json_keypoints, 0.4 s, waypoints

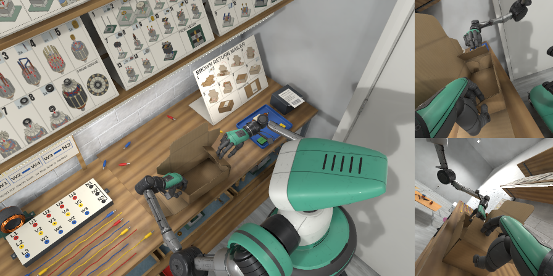R 489 -125 104, 12 60 -79, 15 78 61, 53, tips 15 13 124, 24 81 125, 6 80 125, -10 40 66, -21 39 59. L 505 113 45, -25 -19 -95, -17 97 -15, 0, tips 17 -37 106, 19 -51 107, 7 -45 63, -10 -44 56, -22 -42 51. Base. Camera -110 576 1410, 44 -43 -79, -69 -73 1
{"right": {"points": [475.1, -197.1, 198.9, 483.9, -153.5, 81.7, 494.7, -97.0, 126.0], "thumb": [15.2, 13.0, 124.1], "index": [23.6, 81.0, 125.4], "middle": [6.1, 80.3, 125.0], "ring": [-9.5, 39.7, 66.0], "little": [-21.3, 39.2, 59.5]}, "left": {"points": [535.0, 135.3, 159.4, 503.1, 122.7, 44.0, 506.6, 103.2, 46.9], "thumb": [17.5, -36.7, 106.4], "index": [19.3, -50.8, 107.3], "middle": [6.8, -44.8, 62.7], "ring": [-10.1, -43.5, 55.7], "little": [-21.9, -41.6, 50.8]}, "base": [0.0, 0.0, 0.000]}

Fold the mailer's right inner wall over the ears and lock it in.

{"right": {"points": [477.8, -194.4, 193.5, 487.0, -148.9, 77.9, 497.0, -96.6, 118.8], "thumb": [15.2, 18.0, 124.1], "index": [23.6, 76.0, 125.4], "middle": [6.1, 75.3, 125.0], "little": [-20.9, 39.5, 58.7]}, "left": {"points": [536.9, 135.6, 153.2, 502.8, 123.3, 38.3, 506.2, 103.8, 41.2], "thumb": [21.1, -50.2, 101.3], "index": [24.5, -34.0, 90.7], "middle": [6.8, -44.9, 62.7], "ring": [-10.2, -43.7, 55.5], "little": [-21.6, -41.7, 51.3]}, "base": [0.1, -0.1, 0.000]}
